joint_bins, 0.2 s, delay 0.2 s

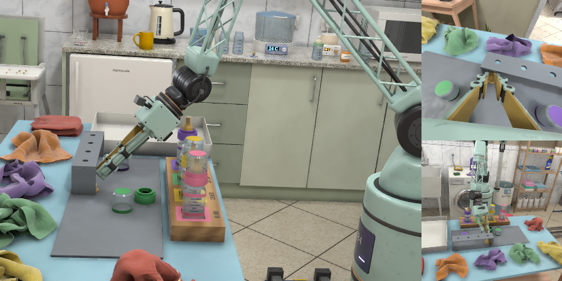R joints 18 40 124 133 32 -157, 856 -122 70, 68 20 -71, 20 -98 -8, 20. Torso joints 29. Base. Camera 732 1453 683, -10 -95 -31, -99 8 8

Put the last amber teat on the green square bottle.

127 130 126 129 128 127 29 128 128 128 128
